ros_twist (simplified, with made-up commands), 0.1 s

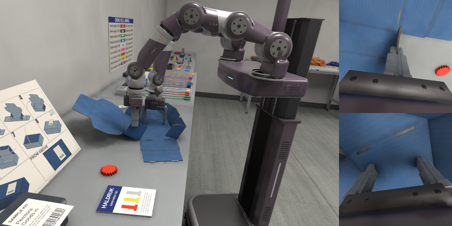R 459 -63 15, 0 0 -100, -99 16 0, 90. L 555 118 85, 3 1 -100, -5 100 1, 3. Base. Camera 546 1007 478, -14 -92 -36, -99 12 6

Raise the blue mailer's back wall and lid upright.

right_twist: {linear: {x: 0.000, y: 0.000, z: 0.000}, angular: {x: 0.00, y: 0.00, z: 0.00}}
right_gripper: {position: 0.090}
left_twist: {linear: {x: -0.107, y: -0.005, z: -0.013}, angular: {x: 0.00, y: 0.00, z: 0.00}}
left_gripper: {position: 0.004}
cmd_vel: {linear: {x: 0.000, y: 0.000}, angular: {z: 0.00}}
